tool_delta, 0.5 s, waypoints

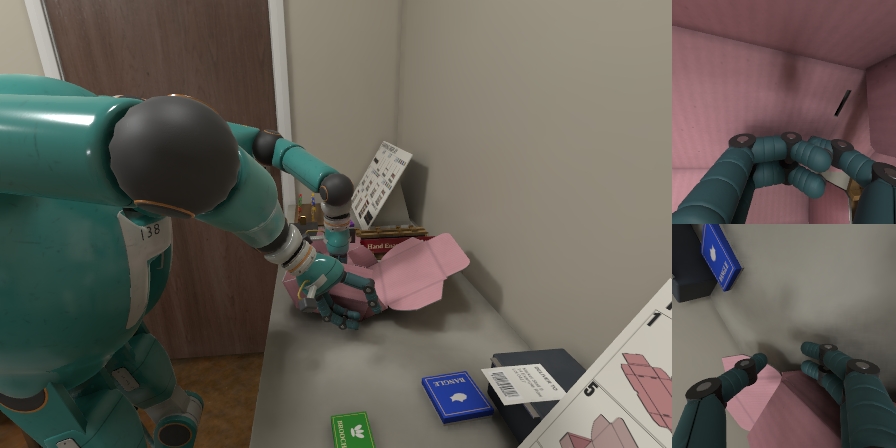R 42 366 547, 68 73 6, -71 65 28, 36, tips 0 -27 145, 12 26 147, -12 27 147. L -6 409 767, -2 98 18, -8 -18 98, 0, tips 0 31 129, 12 22 97, -12 22 97. Base. Camera 425, -1 33 94, 100 2 0

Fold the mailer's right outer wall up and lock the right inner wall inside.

R503509511501497494499t500500500i500500501m500500499 L499500501500500500500t500500500i500500499m500500500 B500500500
